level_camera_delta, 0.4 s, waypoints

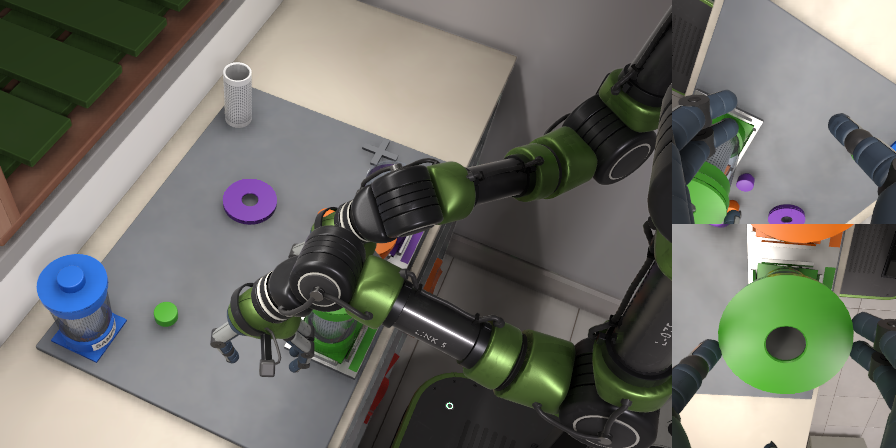R 82 946 597, 0 100 1, 97 0 -25, 95, tips 0 -56 144, 12 57 146, -12 57 146. L -17 939 471, 0 100 0, -100 0 -1, 67, tips 0 42 145, 12 -42 146, -12 -42 146. Base. Camera 1918, 7 80 60, 100 -9 0

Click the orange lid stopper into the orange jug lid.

R524460546500513500510t500493501i500504500m500504500 L514481554500517500478t500489500i500509500m500510500 B500500500
